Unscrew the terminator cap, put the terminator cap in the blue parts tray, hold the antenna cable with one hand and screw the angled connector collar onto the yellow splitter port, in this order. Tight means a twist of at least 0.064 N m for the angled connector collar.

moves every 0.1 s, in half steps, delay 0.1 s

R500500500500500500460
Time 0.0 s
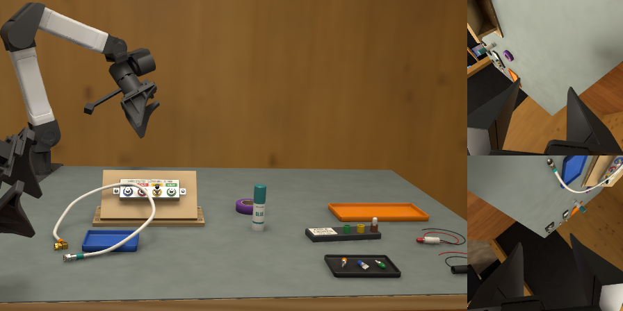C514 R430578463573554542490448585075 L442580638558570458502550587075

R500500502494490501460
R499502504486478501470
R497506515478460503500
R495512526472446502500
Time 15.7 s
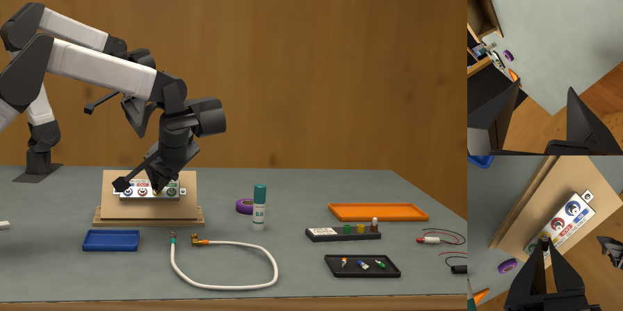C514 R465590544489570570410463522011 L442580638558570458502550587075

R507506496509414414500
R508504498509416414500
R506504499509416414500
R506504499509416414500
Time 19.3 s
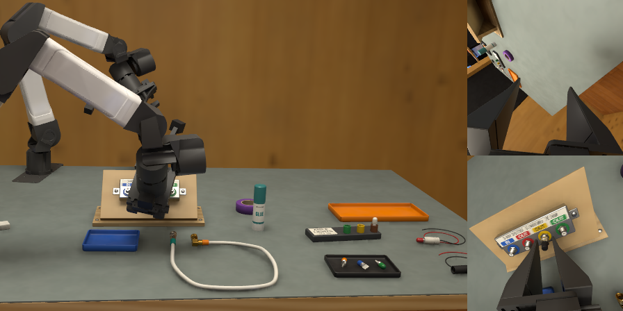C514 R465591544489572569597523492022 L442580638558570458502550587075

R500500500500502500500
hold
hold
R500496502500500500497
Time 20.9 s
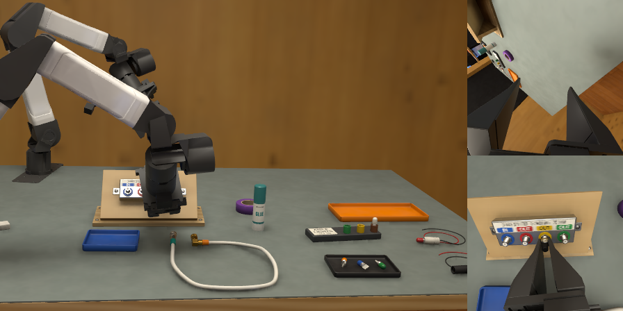C514 R465591544490572569591479535011 L442580638558570458502550587075

R500500500513414419500
R500500498512416417500
R500500498512416417500
R500502500512414417500
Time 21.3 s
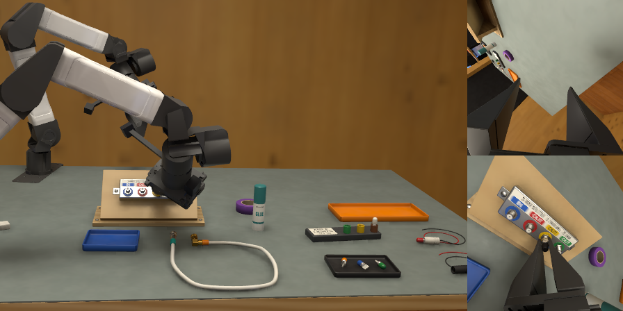C514 R465591544490571570538438569011 L442580638558570458502550587075

R500502500510416418500
R500502498510418418500
R500502498512416415500
R502504498510414416500
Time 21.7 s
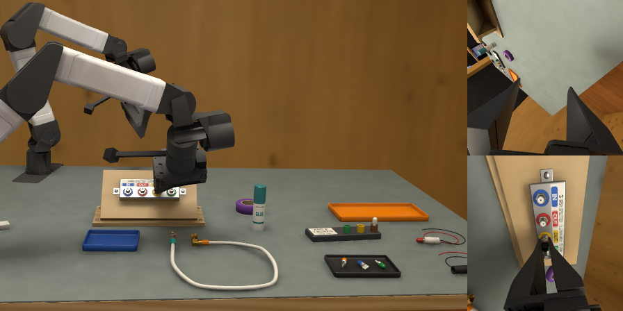C514 R465590544490570570464432563011 L442580638558570458502550587075

R502504498510414416500
R502504500510416416500
R502504500509416414500
R502504500510416416500
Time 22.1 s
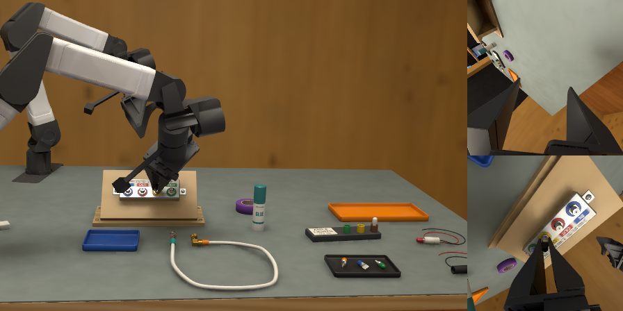C514 R465590544490571570409465522011 L442580638558570458502550587075

R502502500510416416500
R502502500510416416500
R502502500510416416500
R502502500512416415500
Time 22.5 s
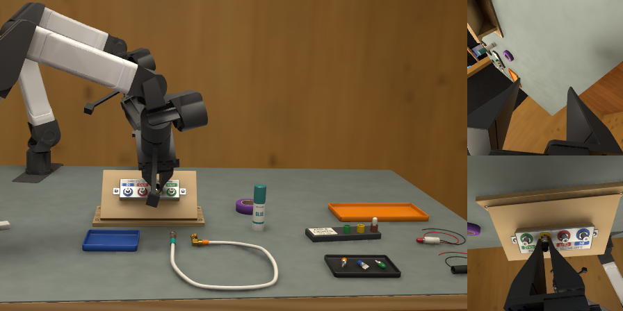C514 R465591544490571570407518468011 L442580638558570458502550587075

R500502502511422422500
R498500502507448447500
R498500502503476477500
hold
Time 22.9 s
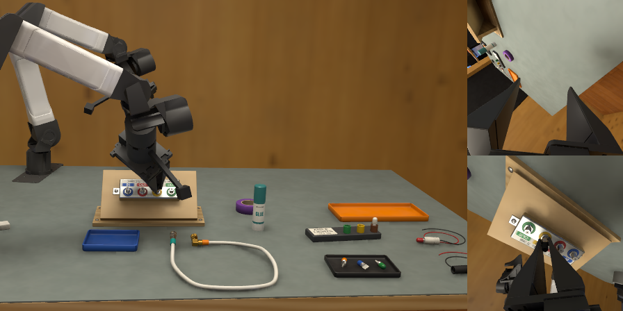C514 R465591544490571570437550440011 L442580638558570458502550587075

hold
R500500502502498500511
R500500502501504504500
R498500502496528530500
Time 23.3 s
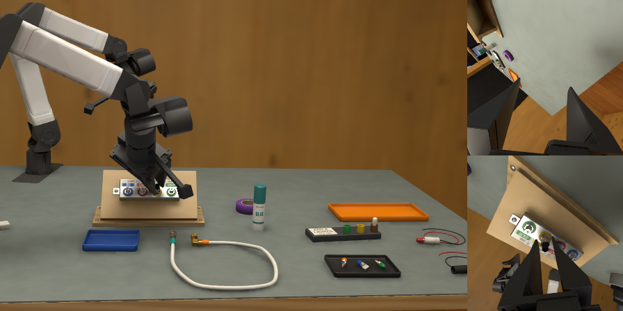C514 R465591544490571570437550441022 L442580638558570458502550587075

R500500500493558559500
R500500500491578578500
R498500500490584582500
R498500502488582583500
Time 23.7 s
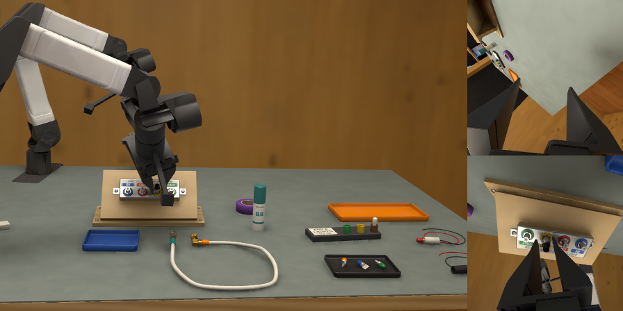C514 R465591544490571570404512475022 L442580638558570458502550587075

R498498502488584585500
R498500502488584585500
R500500500488584583500
R500500500488584583500
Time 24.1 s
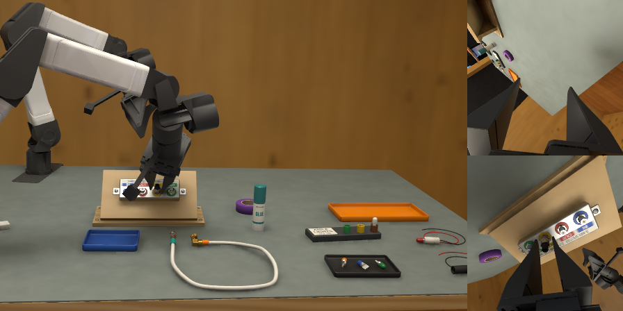C514 R465591544490571570413459529022 L442580638558570458502550587075

R500500500490584582500
R500500500490584582500
R500498500490584582500
R502498500488584583500
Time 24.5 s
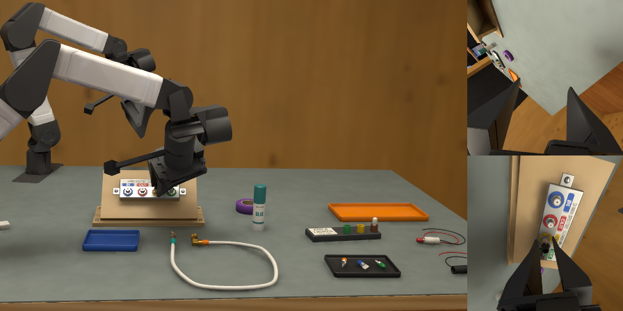C514 R465591544490571570473431567022 L442580638558570458502550587075

R502498502490584582500
R502500500490584582500
R500502500490584582500
R500498500490584582500
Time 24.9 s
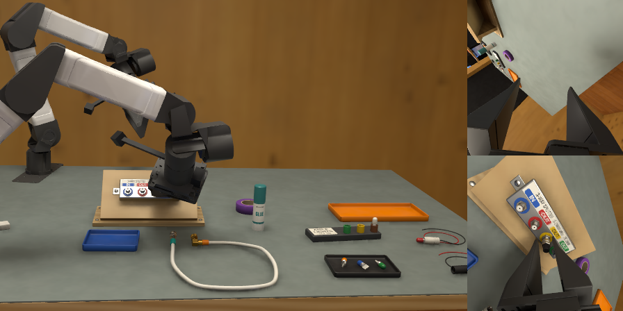C514 R465591544490571569548442566022 L442580638558570458502550587075

R502498502489584580500
R502498502489582580500
R502498500489584580500
R502498500490584582500
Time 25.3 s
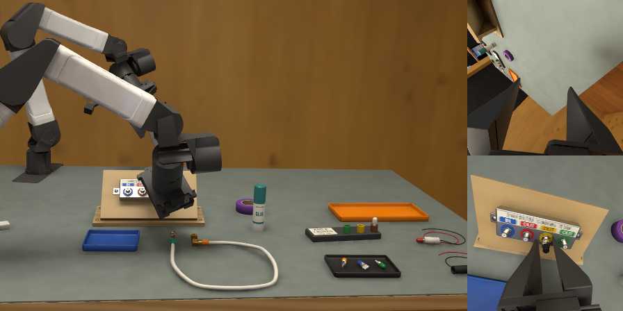C514 R465591544490571569597493522022 L442580638558570458502550587075

R502498500489580578500
R502500498493554551500
R502500498497526523500
hold
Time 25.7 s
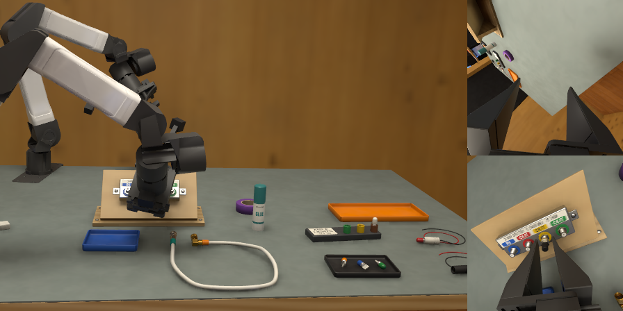C514 R466591544490571569597522491022 L442580638558570458502550587075

R500498500
R498498500500500500494
hold
R500500500500500500494
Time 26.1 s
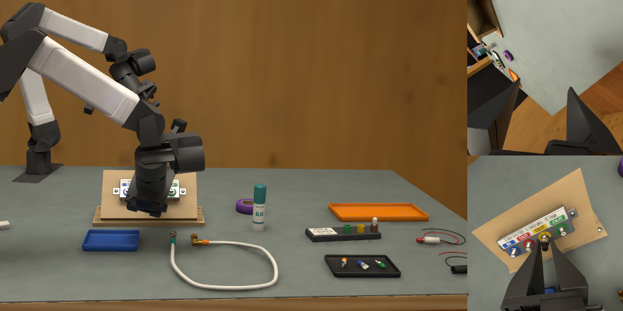C514 R465591544490571569597523490016 L442580638558570458502550587075

hold
R500498500500500500496
hold
R500498500501494494496
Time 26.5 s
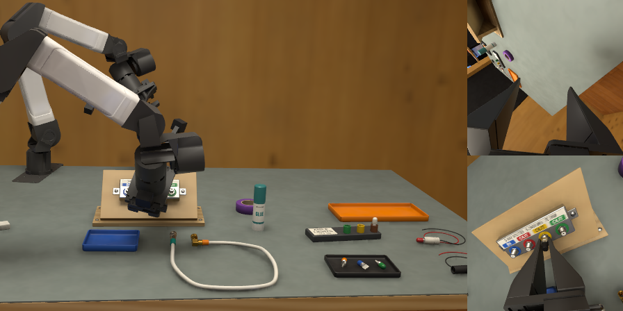C514 R466591544490571569597523490012 L442580638558570458502550587075

R498498500504468470500
R498498502508440443500
R497498503512422426500
R496498501513416421500
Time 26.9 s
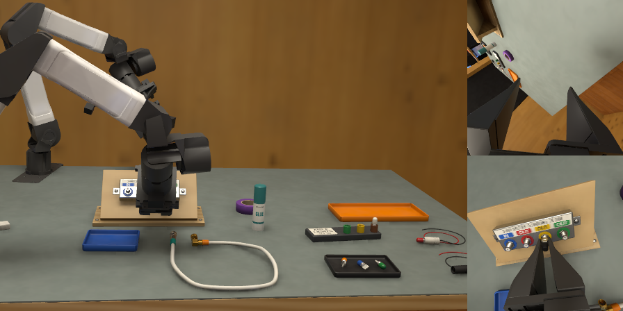C514 R465591544490572569597492522011 L442580638558570458502550587075

R498498500513414419500
R498500498513414419500
R498500498513416419500
R498502498513418419500
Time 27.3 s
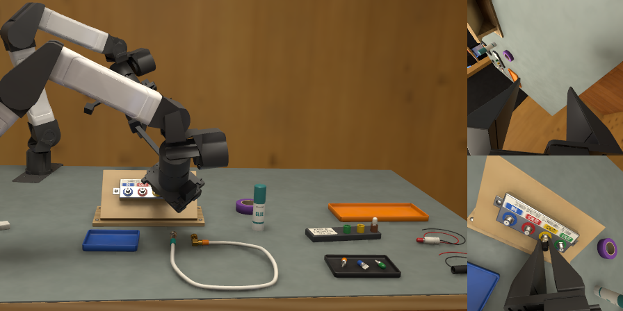C514 R465590544490571569554446564011 L442580638558570458502550587075

R500502498511416420500
R500502498510416418500
R500502498510416418500
R500504498510416418500
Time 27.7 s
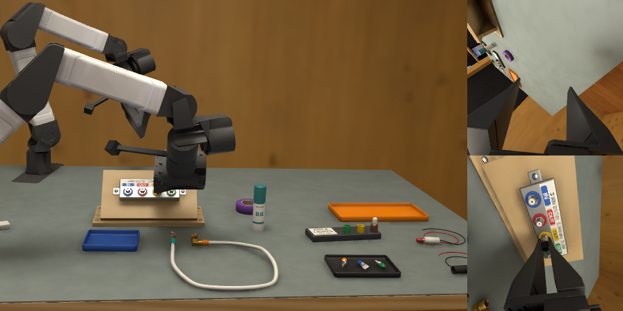C514 R465590544490571570482430569012 L442580638558570458502550587075

R502504498510416418500
R502504498510416418500
R502504498512416415500
R502504498511416413500
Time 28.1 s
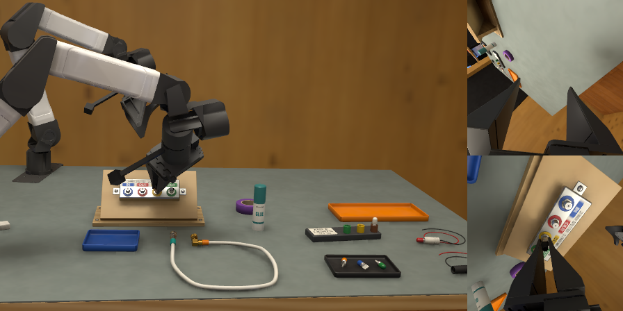C514 R465590544489570570414458528012 L442580638558570458502550587075

R502504498510416416500
R502504500509416414500
R502504500510416416500
R502502500512416415500
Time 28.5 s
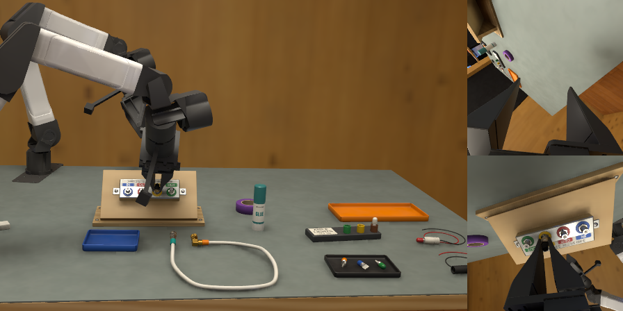C514 R465590544490570570402505481012 L442580638558570458502550587075

R502502500512416417500
R502500500511420420500
R499494496506448445500
R500488492
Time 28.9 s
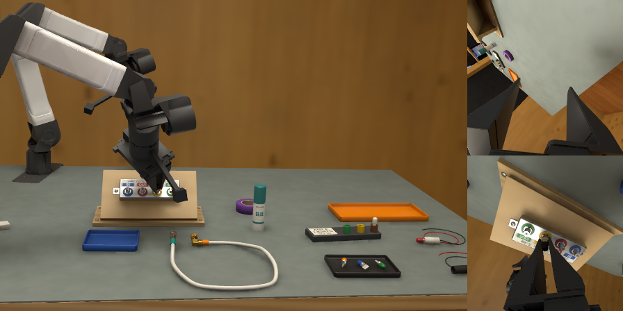C514 R465590543490571570435548442012 L442580638558570458502550587075

hold
hold
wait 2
R501488494502502500500
R500480482500506500500
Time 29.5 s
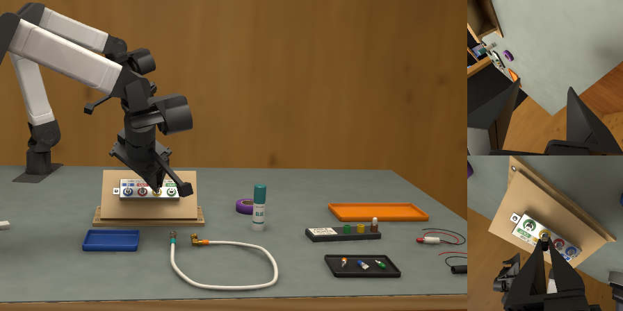C514 R465589542490571570437550440012 L442580638558570458502550587075

R496472466494508499500
R491470449487512499500
R481478435475524497500
R473490426466538493500
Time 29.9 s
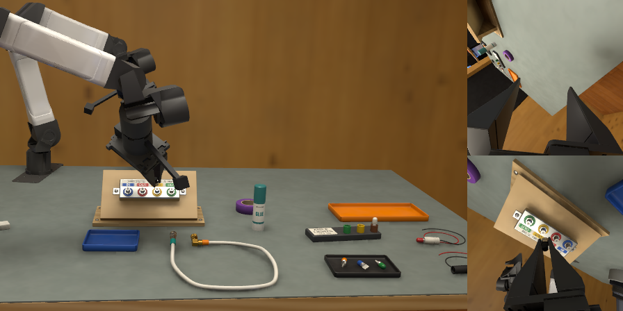C514 R464584535496575566434547442012 L442580638558570458502550587075

R466506422463552490500
R463520428468558485500
R461534437475562481500
R461544445481564478500
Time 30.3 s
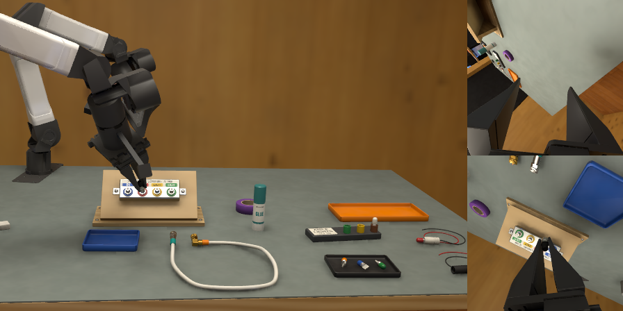C514 R457587520524587543418542460012 L442580638558570458502550587075

R468552456488564474500
R472554467492560473500
R481552478498544480500
R487546489499526488500
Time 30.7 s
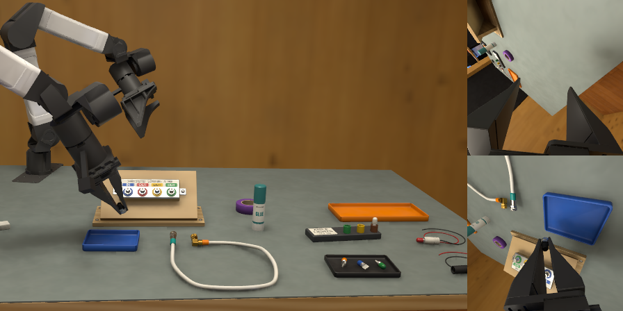C514 R452596513549584524416553487012 L442580638558570458502550587075

R495528495501512494500
hold
hold
hold
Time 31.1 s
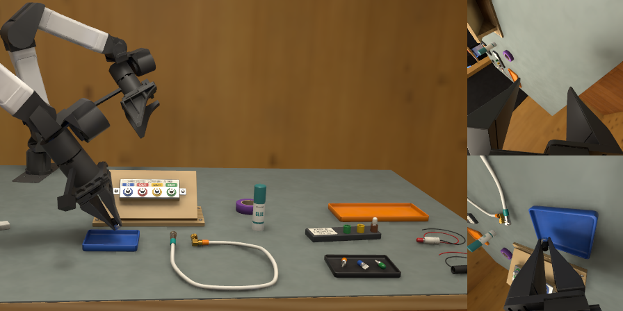C514 R451601512554582521417556494012 L442580638558570458502550587075

R498514498
R498526498
R500528500
R502522500
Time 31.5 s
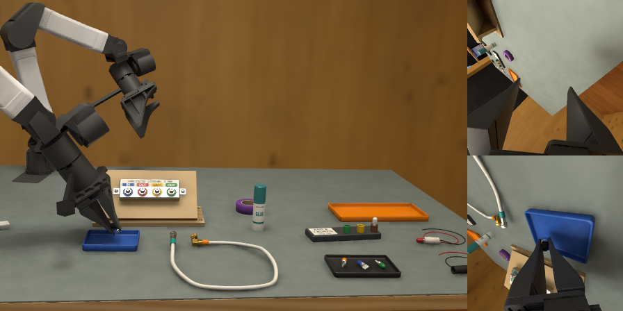C514 R451604512553582521417556494012 L442580638558570458502550587075

R502518500
R500516500500500500511
R500510500
hold
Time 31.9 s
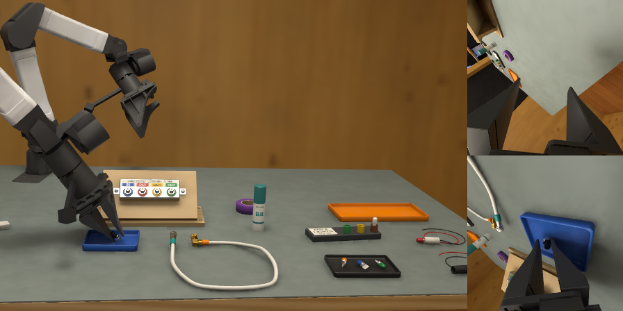C514 R452606513555581521418558494022 L442580638558570458502550587075

hold
hold
hold
hold
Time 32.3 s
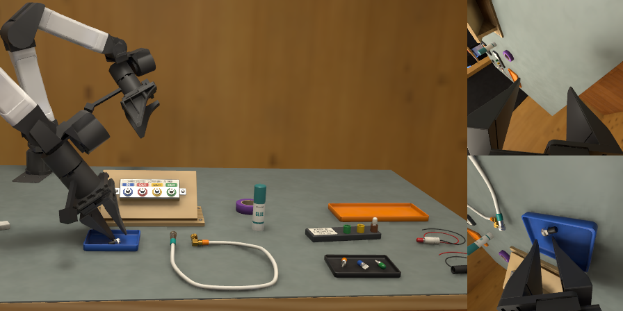C514 R452606513555581521418558494022 L442580638558570458502550587075

hold
hold
hold
hold
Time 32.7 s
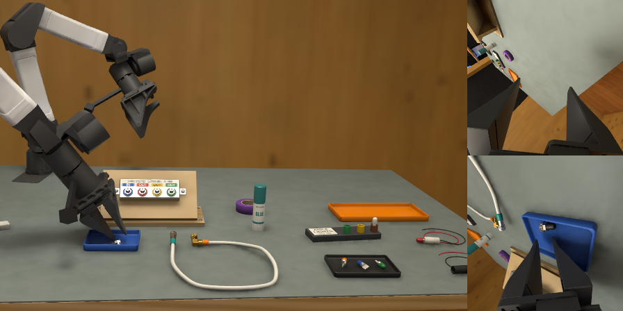C514 R452606513555581521418558494022 L442580638558570458502550587075

hold
R493492497
R502474498500500508500
R523454503503492522500
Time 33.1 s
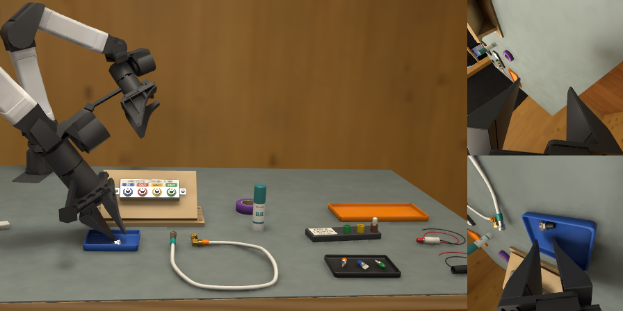C514 R452604512554582521417556494023 L442580638558570458502550587075

R550444505508482535500
R575452504516478546500
R589470503523478550500
R597488503529480549500
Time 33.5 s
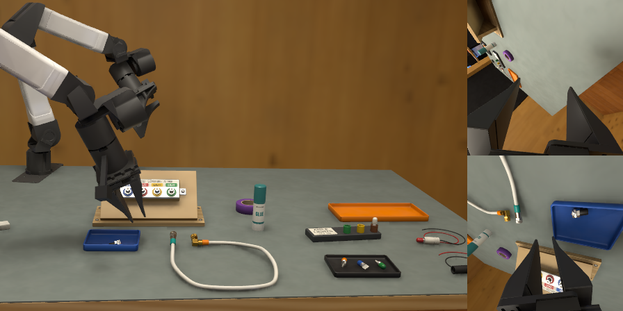C514 R468595514523590536406530486023 L442580638558570458502550587075

R599502502535484546500
R591514504545490543500
R577524505548494539500
R554528504543498529500
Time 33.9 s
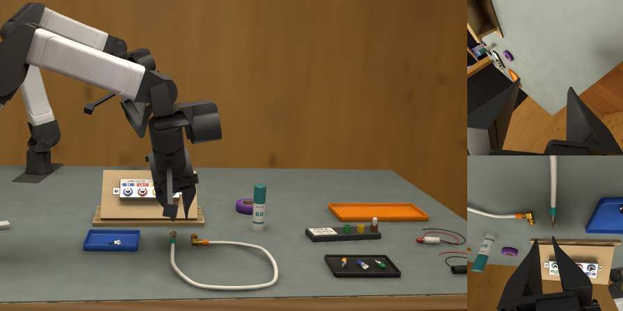C514 R483597515499581558402510484023 L442580638558570458502550587075

R531528501533502519500
R515520501519502510500
hold
R502502502502500502500
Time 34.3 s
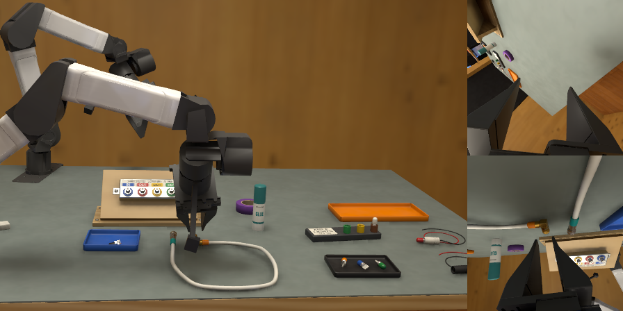C514 R487601515493572569401504486023 L442580638558570458502550587075

hold
R500500502
hold
R498504502
R497514507
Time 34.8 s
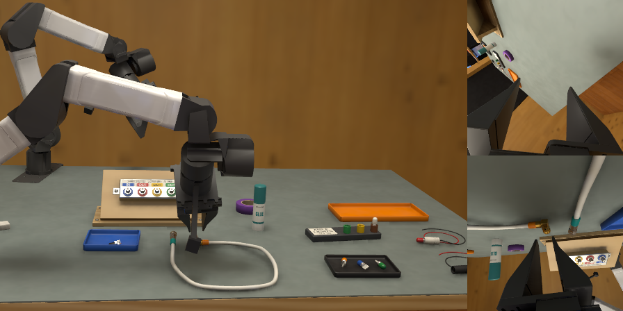C514 R487600515493572569401504486023 L442580638558570458502550587075

R495524513502498502500
R495522515
R497516515
R497514513
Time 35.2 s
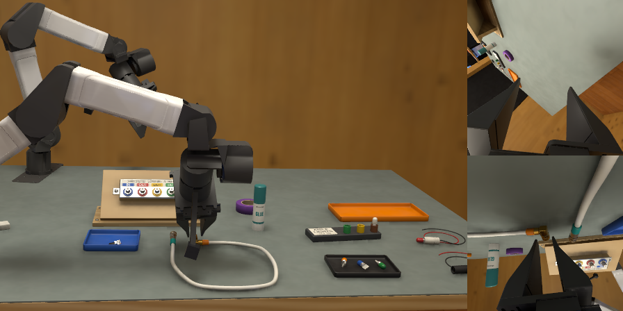C514 R486604517492571570401503485023 L442580638558570458502550587075

R499510513500500500497
R500506508
R501500504500500500497
hold
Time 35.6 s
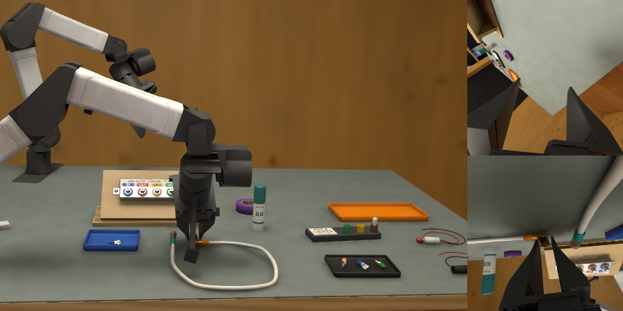C514 R486606519491571570401503485017 L442580638558570458502550587075

R500500500500500500497
hold
R498502500500500500497
hold
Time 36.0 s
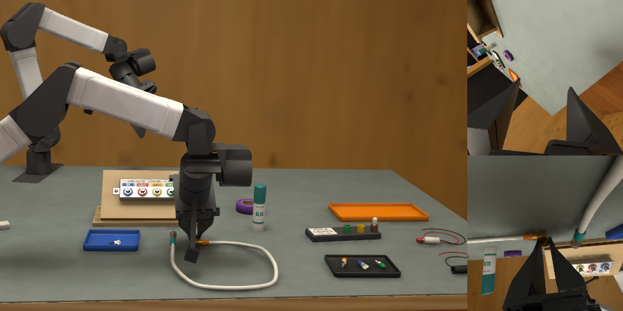C514 R486606519492571570401503485012 L442580638558570458502550587075

hold
R498504502
R497508505
R497510505
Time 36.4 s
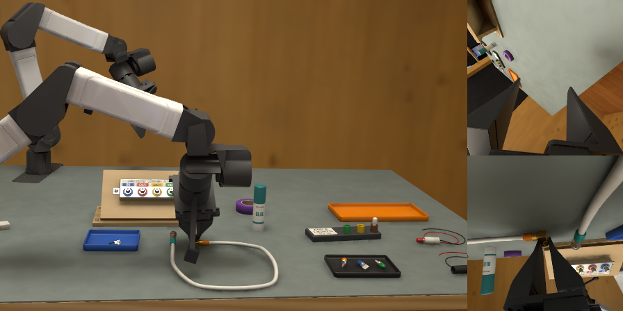C514 R486607519492571570401503485012 L442580638558570458502550587075

R497512505
R497510503
hold
hold
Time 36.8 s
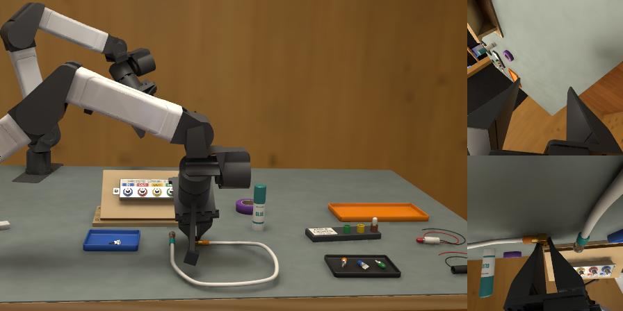C514 R486607520492571570401504485012 L442580638558570458502550587075

hold
hold
hold
hold
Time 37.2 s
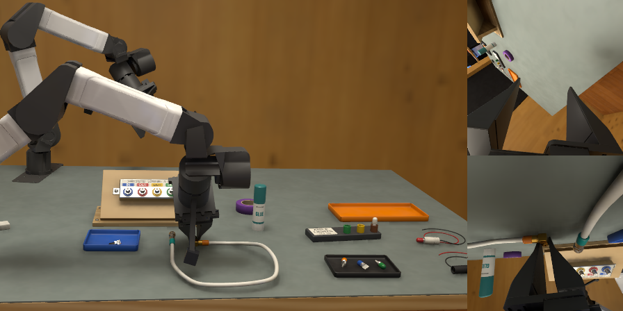C514 R486607520492571570401504485012 L442580638558570458502550587075

hold
R496490501500500502496 L526494490495504497494
R492472502497500503500 L554486478492508494500
R487450507486496501500 L585480460487514489494
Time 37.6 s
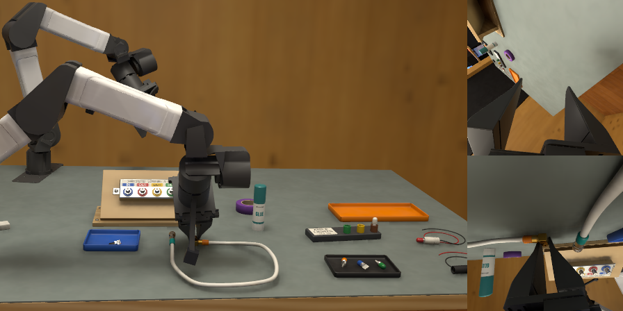C514 R485605520491572569401503485012 L448578636559567454506553585063

R482436510471494500500 L601476447483518487500
R475434516459492499500 L608478431481522488494
R467440520452492496500 L603480420479522490500
R463444525449494493500 L599484410480522492494
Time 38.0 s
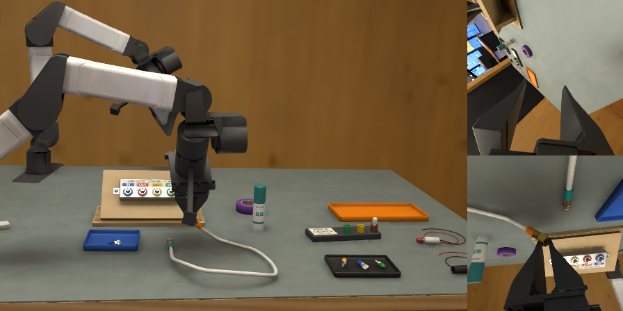C514 R480593523490588547402500479012 L468574623556556439521561576051

R459450530450496489500 L589488404478524495500
R456460534451496482500 L579492396478526495494
R455468539452496478500 L572496390479526497500
R456478541455498473500 L562500384479526499494
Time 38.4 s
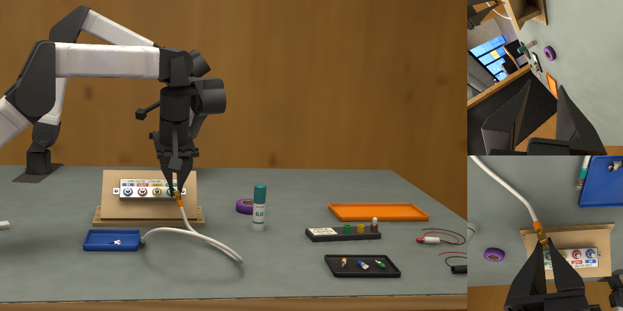C514 R474587529498598522403504476012 L482573606548546426533569564045

R460488542459498470500 L553504378480528500500
R466498542467500472500 L540508374480528500494
R472506541476500477500 L532510370482528500500
R481512535 L520514369482530502495
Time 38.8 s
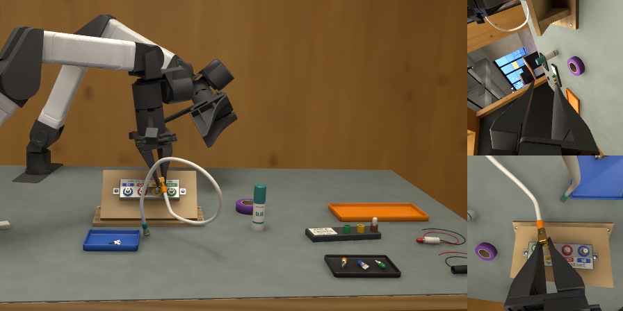C514 R466587538517599499405516473012 L491574580532534412545576546028

R491512525 L510518369482530504500
R497506513 L495522370483530506500
R499504504498500498500 L486522374485530505500
L479522386487528505500
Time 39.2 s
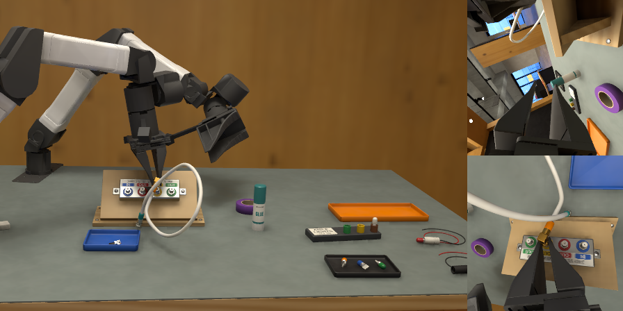C514 R465588541518598498405517473012 L491578559515526405550581530028

L477520407489524505500
L483514442493516504500
L492508473
hold
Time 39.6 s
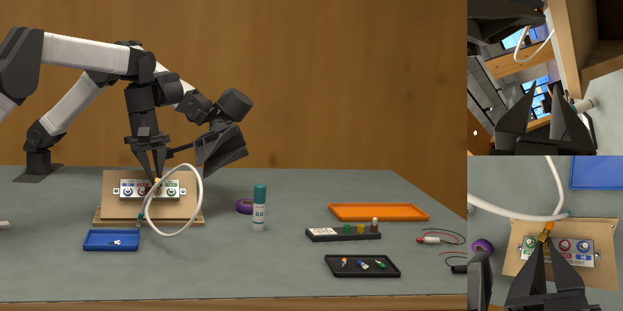C514 R465588541518598498405517473012 L488580546504521402551584520028

hold
R502488498500500498492 L490488500502498516500
R503474493 L477474499503496532500
R502452489 L466458502507492550500
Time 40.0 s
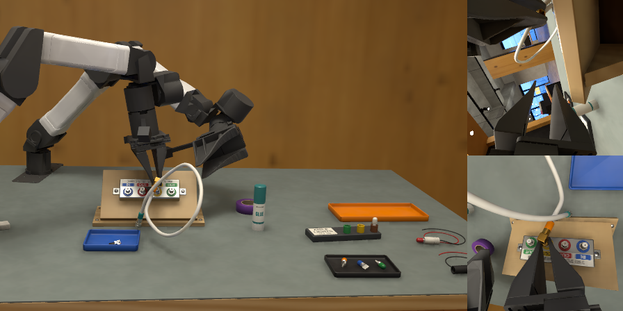C514 R466586540518598498405517473011 L486579546503522403543588522028

R501432487 L459448501507490560500
R498416484503500493500 L455444500509490566500
R497414484506502488500 L453444500511490567509
R493414485511510485500 L453442502511488567500
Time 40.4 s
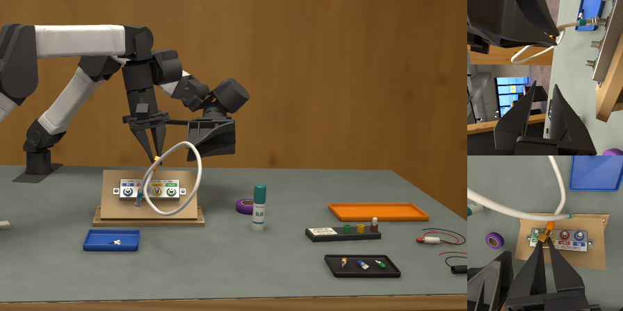C514 R465572538521598500406521474011 L478569546499528404503596528037

R493416487516520482500 L453442502513486567510
R490420490518528482500 L455442502512486565500
R486426493520530481500 L454444504513486567511
R486434493522530481500 L454446506515486566500
